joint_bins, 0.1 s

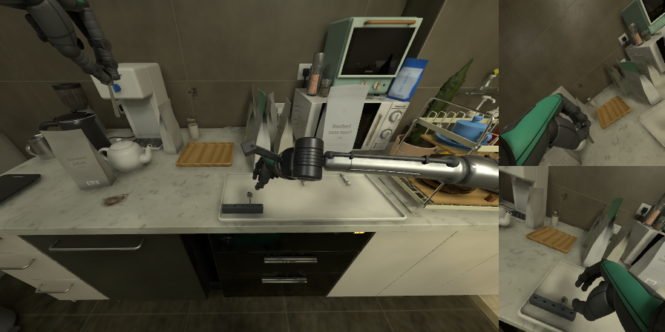R joints 101 46 -97 121 47 -61 96, 509 -26 149, 14 34 -93, 99 -3 13, 21, tips 15 29 124, 24 64 126, 6 65 126, -10 40 66, -22 39 60. L joints 108 66 -50 123 73 -96 50, 441 232 438, 37 1 -93, -93 0 -37, 0, tips 15 -39 124, 24 -51 126, 6 -52 125, -10 -42 56, -22 -42 51. Torso joints 263. Base. Head 0 30. Camera 137 0 472, 81 0 -58, 0 -100 0

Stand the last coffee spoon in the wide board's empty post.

123 124 126 126 121 127 132 55 128 128 128 128 128 128 128 128 128 128 128 128 128 128 128 128 128 128 128 128 128 128 0 128 128 128 128 128 128 128 128 128 128 128 128 128 128 128 128 128 128 128 128 128
